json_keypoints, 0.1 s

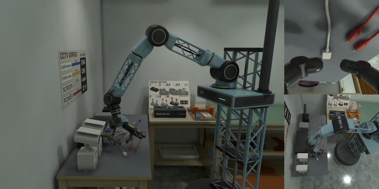R 718 -14 52, -14 45 -88, -99 -8 11, 27, tips 0 -26 158, 30 123 158, 0 24 160, -30 125 157. Camera 1002 1164 611, -31 -93 -21, -95 32 1
{"arm": {"points": [734.2, -67.7, 158.4, 741.1, -11.8, 49.9, 694.5, -15.8, 55.1], "thumb": [0.0, -26.2, 157.8], "index": [30.3, 123.2, 158.4], "middle": [0.0, 24.2, 160.0], "ring": [-30.3, 124.8, 156.8]}}

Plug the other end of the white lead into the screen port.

{"arm": {"points": [734.4, -55.3, 144.0, 742.0, -0.2, 35.1, 695.2, -3.5, 40.3], "thumb": [0.0, -26.4, 157.9], "index": [30.3, 124.9, 157.6], "middle": [0.0, 23.7, 159.9], "ring": [-30.3, 124.3, 156.8]}}
